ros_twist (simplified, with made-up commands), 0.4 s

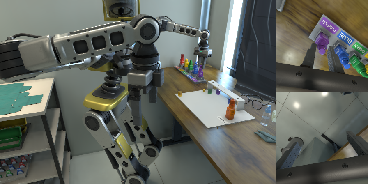R 282 -370 287, 0 0 -100, 0 100 0, 110. L 332 555 112, 0 0 -100, -85 53 0, 27. Base. Camera 451 -810 569, -36 82 -44, 92 38 -3

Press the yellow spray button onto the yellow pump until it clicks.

right_twist: {linear: {x: 0.000, y: 0.000, z: 0.000}, angular: {x: 0.00, y: 0.00, z: 0.00}}
right_gripper: {position: 0.110}
left_twist: {linear: {x: 0.001, y: -0.006, z: 0.043}, angular: {x: 0.00, y: 0.00, z: -0.02}}
left_gripper: {position: 0.031}
cmd_vel: {linear: {x: 0.000, y: 0.000}, angular: {z: 0.000}}
